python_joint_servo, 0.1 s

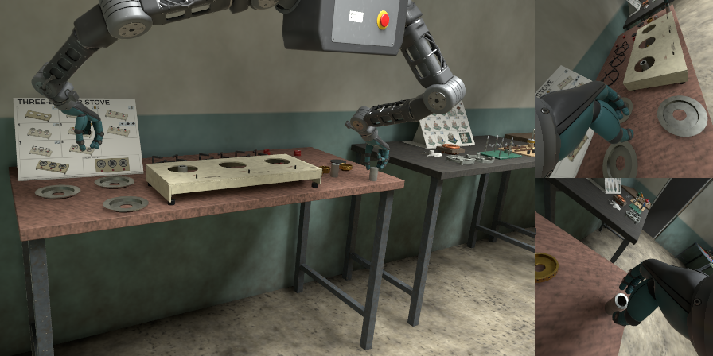R joints -37 22 9 108 -13 -81 106, 212 -499 58, 0 0 -100, -16 -99 0, 44, tips 15 17 124, 24 76 125, 7 76 125, -10 40 66. L joints 46 70 -75 60 135 -59 -100, 464 537 178, -1 0 -100, -42 91 0, 27, tips 15 -26 125, 24 -68 125, 6 -68 125, -10 -40 66. Torso joints 588. Base. Camera -907 965 490, 74 -61 -27, -62 -78 6
right.servo_j([-0.639, 0.385, 0.154, 1.880, -0.223, -1.417, 1.857])
right.gripper.move(0.044)
right.move_thumb(0.015, 0.017, 0.124)
right.move_index(0.024, 0.076, 0.125)
right.move_middle(0.007, 0.076, 0.125)
right.move_ring(-0.010, 0.040, 0.066)
left.servo_j([0.800, 1.223, -1.309, 1.046, 2.348, -1.032, -1.749])
left.gripper.move(0.027)
left.move_thumb(0.015, -0.026, 0.125)
left.move_index(0.024, -0.068, 0.125)
left.move_middle(0.006, -0.068, 0.125)
left.move_ring(-0.010, -0.040, 0.066)
torso.move(0.588)
base.move(0.000, 0.000, 0.000)

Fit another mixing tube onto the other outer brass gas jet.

right.servo_j([-0.622, 0.378, 0.142, 1.839, -0.235, -1.390, 1.866])
right.move_ring(-0.010, 0.040, 0.065)
